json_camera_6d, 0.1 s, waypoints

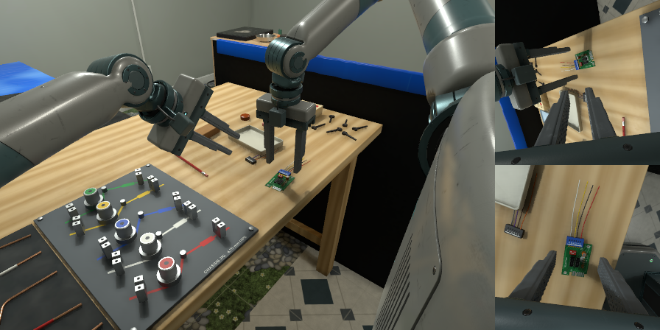R 91 -7 752, 4 81 58, 81 31 -49, 68. L -40 -49 626, 54 26 80, -46 89 2, 26. Camera 467, -1 -83 -55
{"right": {"position": [0.091, -0.007, 0.752], "rotation": [0.578, -0.496, 0.647, 0.815, 0.309, -0.491], "gripper": 0.068}, "left": {"position": [-0.040, -0.049, 0.626], "rotation": [0.700, 0.383, -0.603, -0.465, 0.885, 0.023], "gripper": 0.026}}

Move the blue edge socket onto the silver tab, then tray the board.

{"right": {"position": [0.091, 0.001, 0.755], "rotation": [0.575, -0.496, 0.651, 0.817, 0.307, -0.488], "gripper": 0.062}, "left": {"position": [-0.040, -0.049, 0.626], "rotation": [0.700, 0.382, -0.603, -0.464, 0.886, 0.023], "gripper": 0.026}}
